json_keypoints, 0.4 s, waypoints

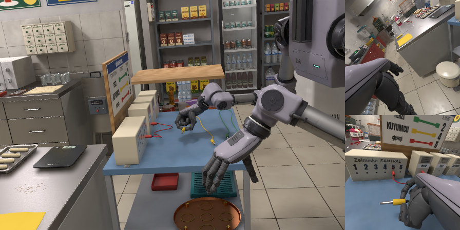R 455 -408 70, 32 31 -89, 74 -68 3, 0, tips 12 35 107, 22 54 109, 5 45 63, -12 43 56, -28 40 51. L 412 289 186, 0 0 -100, -100 0 0, 96, tips 15 12 123, 26 -105 124, 5 -106 125, -16 -106 122, -40 -102 103. Base. Camera 585 1001 596, -6 -95 -30, -99 9 -9
{"right": {"points": [415.7, -445.4, 176.9, 447.3, -401.7, 69.3, 462.0, -415.2, 70.0], "thumb": [11.7, 35.2, 107.4], "index": [21.5, 54.5, 109.0], "middle": [5.0, 44.8, 62.8], "ring": [-11.8, 43.1, 55.7], "little": [-27.7, 40.1, 51.1]}, "left": {"points": [412.4, 289.1, 305.9, 354.3, 289.2, 186.0, 470.3, 289.2, 185.9], "thumb": [15.0, 12.0, 123.1], "index": [25.9, -105.4, 124.4], "middle": [5.0, -106.2, 125.3], "ring": [-16.1, -106.3, 121.7], "little": [-39.7, -102.0, 103.2]}, "base": [0.0, 0.0, 0.000]}

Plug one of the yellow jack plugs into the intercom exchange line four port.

{"right": {"points": [435.0, -422.6, 176.0, 485.5, -401.8, 68.6, 493.2, -421.1, 70.5], "thumb": [21.7, 60.3, 91.5], "index": [19.6, 32.0, 91.1], "middle": [5.0, 44.8, 62.7], "ring": [-11.7, 43.1, 55.6], "little": [-27.5, 40.1, 51.0]}, "left": {"points": [412.6, 289.4, 306.0, 354.4, 289.5, 186.1, 470.4, 289.4, 186.0]}, "base": [-0.1, 0.0, 0.000]}
